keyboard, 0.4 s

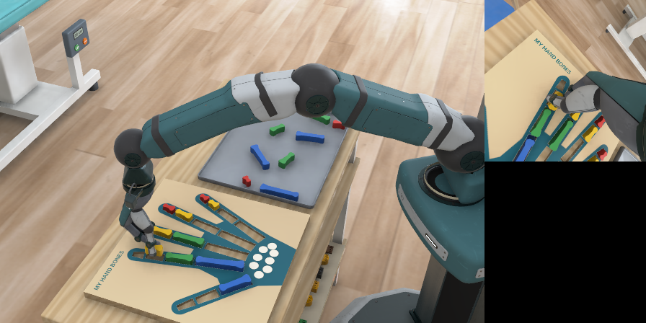R -183 956 892, 57 80 -21, -75 60 28, 0, tips 47 44 120, 21 46 120, 5 41 64. Base. Camera 1001, 0 64 77, 100 0 0

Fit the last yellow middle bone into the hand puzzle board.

> f3 w4 q1
